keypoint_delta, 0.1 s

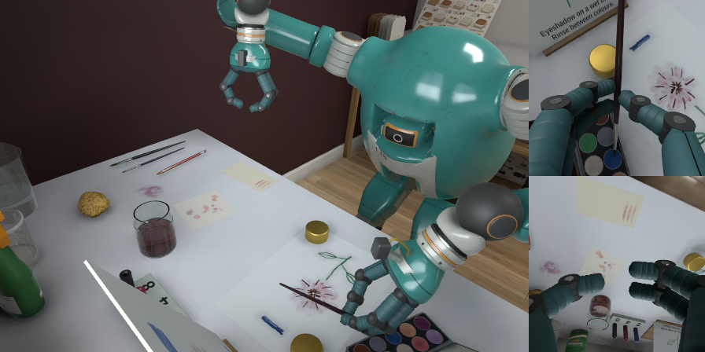R -35 325 784, -6 99 -12, 92 0 -39, 22, tips 0 -20 130, 12 19 130, -12 19 131. L 138 464 344, -61 79 -5, -7 1 100, 1, tips 0 10 145, 12 -9 147, -12 -9 146. Base. Camera 536, 1 54 84, 100 -1 0

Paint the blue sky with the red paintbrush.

R500500500496501501504501498t500500500i500500500m500500500 L501494495500500496500500505t500486494i500512495m500512495 B500500500
